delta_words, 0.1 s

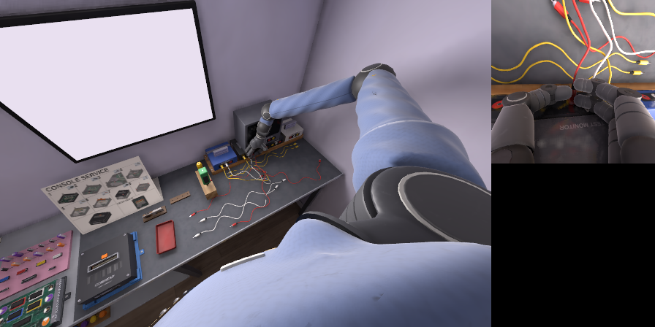R 54 857 741, -20 98 1, -86 -17 -48, 2, tips 0 -13 159, 15 10 161, -15 12 162. Base. Head -29 52. Camera 927, 0 79 62, 100 0 0

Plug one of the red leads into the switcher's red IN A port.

R right 1 up 1 near 2 tipnear 1 open 10t500493500i500508499m500506498
